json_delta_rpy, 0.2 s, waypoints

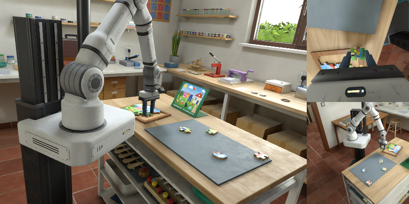R 84 450 68, 0 0 -100, -30 -95 0, 43. Base. Camera 617 -569 507, -42 85 -31, 88 47 8

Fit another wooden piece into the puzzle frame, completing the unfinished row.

{"arm": {"position": {"x": -49.6, "y": 32.7, "z": -4.6}, "rotation": {"roll": 0.2, "pitch": 0.4, "yaw": -0.1}, "grip": 0.30}, "base": {"forward": 0.1, "left": 0.1, "turn_left": 0.0}}
